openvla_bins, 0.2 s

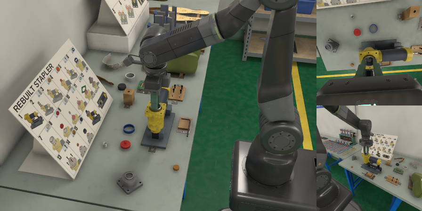R -9 -8 1143, -1 78 62, 20 -61 77, 21. Base. Camera 1673, 1 -78 -62

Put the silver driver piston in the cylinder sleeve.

128 128 128 128 128 128 62 128 128 128
